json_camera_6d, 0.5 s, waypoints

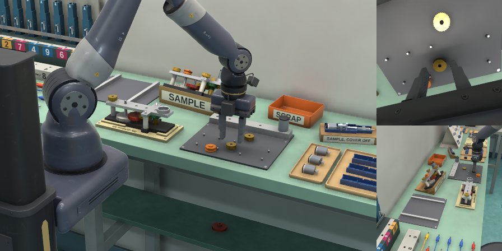R 117 29 1701, -1 91 42, 90 19 -39, 42. Base. Camera 782, 1 -91 -42
{"arm": {"position": [0.117, 0.029, 1.701], "rotation": [0.435, -0.373, 0.820, 0.901, 0.191, -0.391], "gripper": 0.042}, "base": [0.000, 0.000, 0.000]}

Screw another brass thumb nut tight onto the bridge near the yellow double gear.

{"arm": {"position": [0.117, 0.048, 1.710], "rotation": [0.435, -0.379, 0.817, 0.900, 0.193, -0.390], "gripper": 0.042}, "base": [0.000, 0.000, 0.000]}
